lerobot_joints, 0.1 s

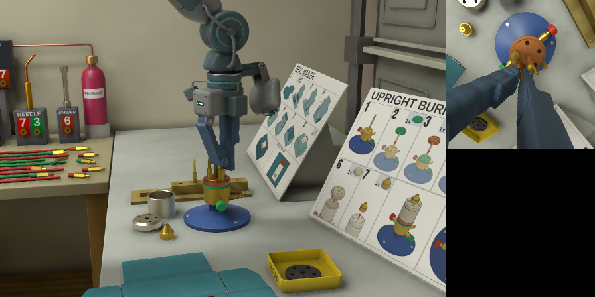R joints 15 49 86 0 45 63, 637 -165 122, 0 0 -100, 98 19 0, 3. Torso joints 229. Base. Camera 97 -1012 427, 52 82 -26, 84 -54 -1
{"j1.pos": 15.3, "j2.pos": 49.5, "j3.pos": 85.6, "j4.pos": 0.2, "j5.pos": 44.8, "j6.pos": 63.4, "grip.pos": 4, "t1.pos": 228.9, "forward.pos": 0.0, "left.pos": 0.0, "turn_left.pos": 0.0}

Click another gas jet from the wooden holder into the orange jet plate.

{"j1.pos": 15.1, "j2.pos": 51.2, "j3.pos": 85.2, "j4.pos": -0.1, "j5.pos": 43.6, "j6.pos": 63.8, "grip.pos": 0, "t1.pos": 228.2, "forward.pos": 0.1, "left.pos": 0.0, "turn_left.pos": 0.0}
